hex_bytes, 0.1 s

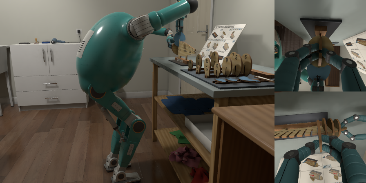R 312 -1 1792, -1 100 9, -12 -9 99, 0, tips 0 -8 144, 12 8 146, -12 9 146. L 298 113 1896, 13 47 -87, 99 -1 14, 0, tips 0 9 145, 12 -8 146, -12 -8 146. Base. Camera 1017, 0 24 97, 100 1 0

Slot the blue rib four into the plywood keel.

8007F7859800800800FFF800800800800800800800800800800800800800800800FFF800800800800800800800800800800800800
